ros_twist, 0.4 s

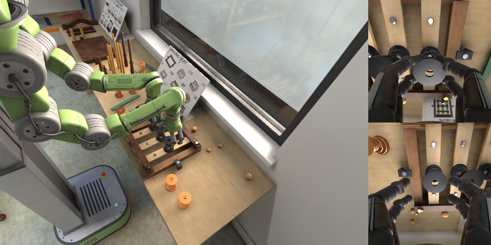R 481 -226 151, 0 0 -100, -1 100 0, 68, tips 18 -42 147, 18 42 147, -18 42 146, -18 -42 146. L 478 -54 108, 0 0 -100, -1 100 0, 18, tips 19 16 144, 18 -17 145, -18 -18 144, -18 18 144. Base. Camera 165 -698 911, 42 51 -75, 84 -54 9

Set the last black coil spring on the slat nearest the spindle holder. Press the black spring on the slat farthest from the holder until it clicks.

right_twist: {linear: {x: 0.000, y: 0.000, z: 0.000}, angular: {x: 0.00, y: 0.00, z: 0.00}}
right_gripper: {position: 0.068}
right_thumb: {thumb_x: 0.000, thumb_y: 0.000, thumb_z: 0.000}
right_index: {index_x: 0.000, index_y: 0.000, index_z: 0.000}
right_middle: {middle_x: 0.000, middle_y: 0.000, middle_z: 0.000}
right_ring: {ring_x: 0.000, ring_y: 0.000, ring_z: 0.000}
left_twist: {linear: {x: 0.000, y: 0.000, z: -0.011}, angular: {x: 0.00, y: 0.00, z: 0.00}}
left_gripper: {position: 0.004}
left_thumb: {thumb_x: 0.003, thumb_y: 0.041, thumb_z: 0.026}
left_index: {index_x: -0.003, index_y: -0.063, index_z: 0.038}
left_middle: {middle_x: -0.003, middle_y: -0.062, middle_z: 0.038}
left_ring: {ring_x: -0.003, ring_y: 0.062, ring_z: 0.037}
cmd_vel: {linear: {x: 0.000, y: 0.000}, angular: {z: 0.000}}
